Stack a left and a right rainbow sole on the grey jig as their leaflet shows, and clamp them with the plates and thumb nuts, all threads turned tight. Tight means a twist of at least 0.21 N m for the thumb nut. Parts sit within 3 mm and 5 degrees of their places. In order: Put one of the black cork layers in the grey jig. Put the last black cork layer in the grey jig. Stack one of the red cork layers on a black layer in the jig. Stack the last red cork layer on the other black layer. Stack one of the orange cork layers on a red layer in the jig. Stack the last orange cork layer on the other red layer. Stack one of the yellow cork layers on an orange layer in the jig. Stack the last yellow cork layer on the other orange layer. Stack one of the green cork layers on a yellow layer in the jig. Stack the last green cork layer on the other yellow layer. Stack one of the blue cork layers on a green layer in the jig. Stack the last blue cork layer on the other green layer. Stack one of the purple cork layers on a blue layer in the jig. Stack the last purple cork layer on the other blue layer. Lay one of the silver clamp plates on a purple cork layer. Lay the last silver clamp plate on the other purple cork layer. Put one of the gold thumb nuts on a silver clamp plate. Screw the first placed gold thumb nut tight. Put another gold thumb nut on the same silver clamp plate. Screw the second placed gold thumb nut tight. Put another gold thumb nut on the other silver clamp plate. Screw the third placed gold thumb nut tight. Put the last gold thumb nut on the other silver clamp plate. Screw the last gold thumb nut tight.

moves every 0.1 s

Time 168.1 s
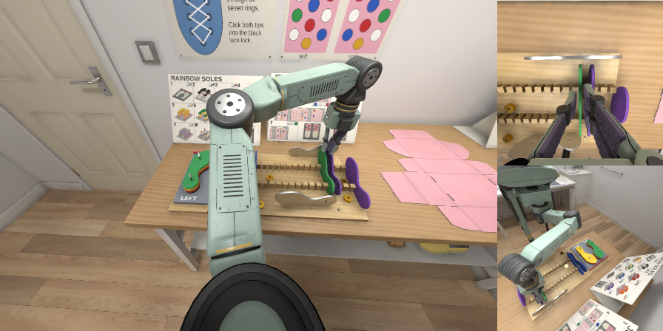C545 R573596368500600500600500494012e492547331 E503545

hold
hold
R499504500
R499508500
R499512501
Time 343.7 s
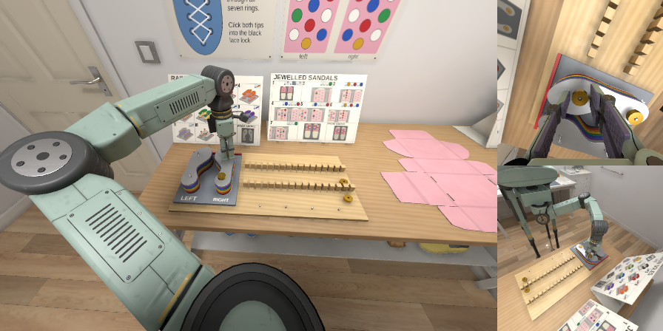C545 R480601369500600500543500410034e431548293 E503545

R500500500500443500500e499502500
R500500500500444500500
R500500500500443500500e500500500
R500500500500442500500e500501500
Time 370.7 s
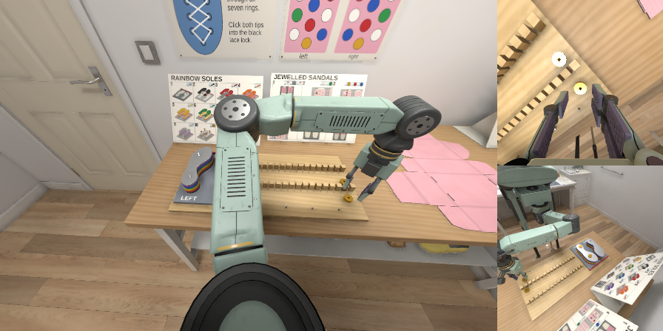C545 R585607329499600500570500428040e495551332 E503545

R500512500
hold
hold
R500500500
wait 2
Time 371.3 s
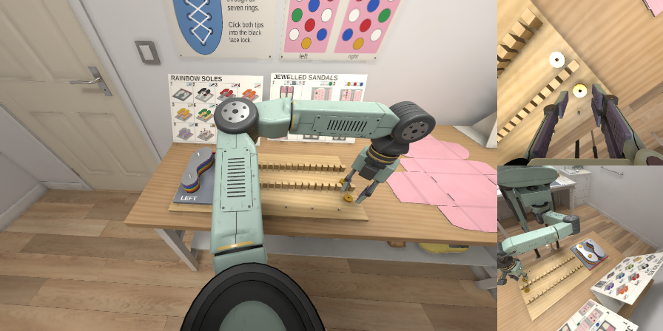C545 R585609329500600500570500428040e495552333 E503545

R500504500500496500500
R500508500500493500500
R500512500500495500500
R500514500
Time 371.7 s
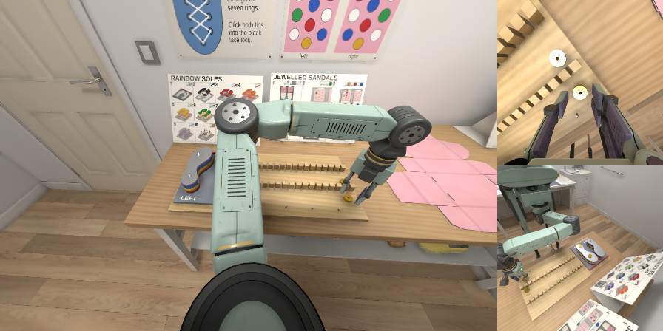C545 R585612329500600500574500433040e495553333 E503545

R500514500
R500512500
R500507500
hold
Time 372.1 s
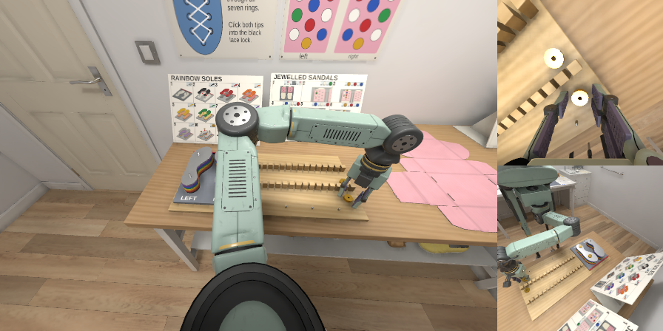C545 R585617329500600500574500433040e495555334 E503545

hold
R500500500500500500460
hold
hold
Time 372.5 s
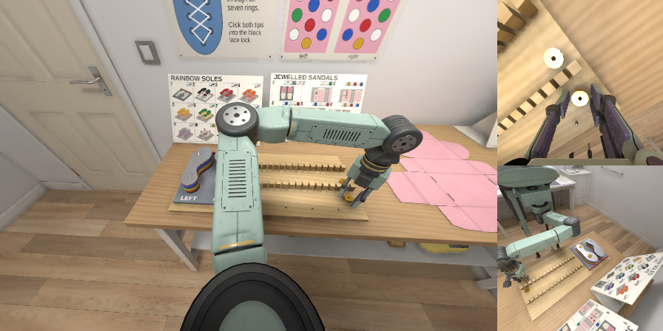C545 R585617329500600500574500433032e495555334 E503545

hold
hold
hold
hold
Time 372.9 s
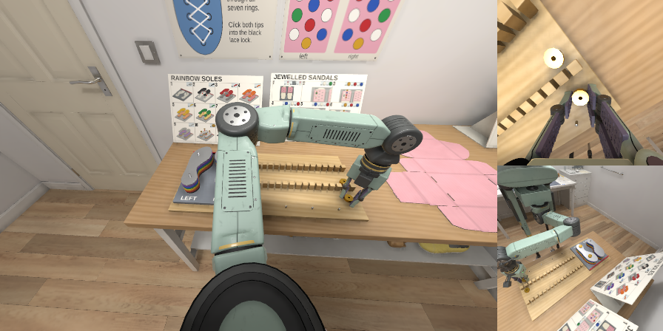C545 R585617329500600500574500433025e495555334 E503545

hold
R500489500
R500476500
R499460500500499500500
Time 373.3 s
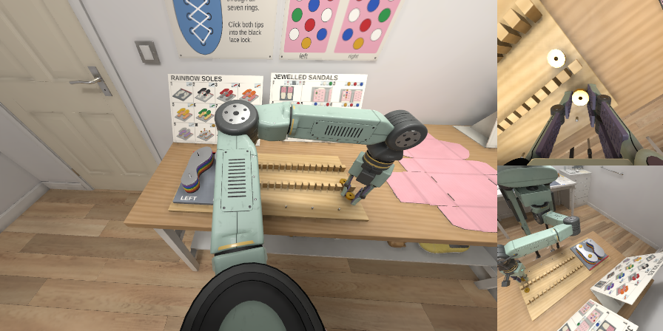C545 R585614329500600500574500433025e494553333 E503545

R494450500500496500500
R478455502500485500500
R460471504500473500500e462485488
R448486506500466500500e451502491
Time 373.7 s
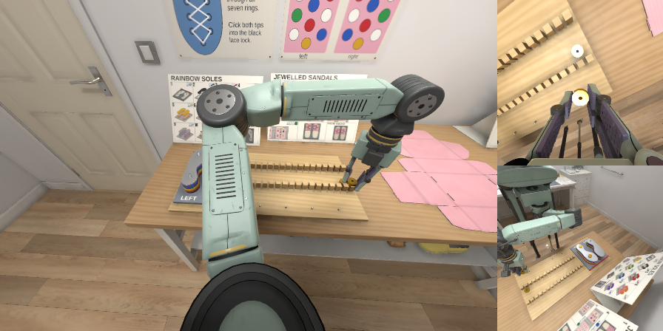C545 R576595330500600501587500450025e486544329 E503545

R443496506499463500500e447506488
R442501506499461501500e445500480
R443500506499461501500e448493473
R443500506500462501500e449493469
